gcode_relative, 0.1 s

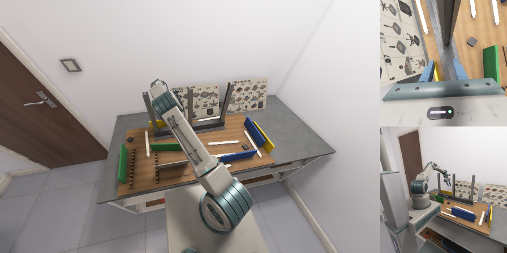R 699 89 232, -7 -45 -89, -99 16 0, 42. Base. Head -11 49. Camera -1 135 855, 64 -13 -76, -20 -98 0

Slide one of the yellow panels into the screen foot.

G91 G1 X7.2 Y13.5 Z-3.9 A3.7 B-0.7 C0.9 S35.8
